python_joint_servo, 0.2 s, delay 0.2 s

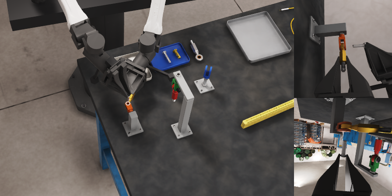R joints 15 47 65 -6 72 -7, 703 -78 140, 80 53 -27, -56 83 -3, 13. L joints 29 61 82 -53 74 -90, 665 -45 77, 71 -71 0, 0 0 100, 13. Camera 1540 -300 1452, -51 18 -84, 26 96 5
right.servo_j([0.263, 0.825, 1.142, -0.104, 1.261, -0.122])
right.gripper.move(0.013)
left.servo_j([0.513, 1.068, 1.429, -0.924, 1.299, -1.569])
left.gripper.move(0.013)

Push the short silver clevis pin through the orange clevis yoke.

right.servo_j([0.263, 0.852, 1.142, -0.104, 1.261, -0.122])
right.gripper.move(0.012)
left.gripper.move(0.009)
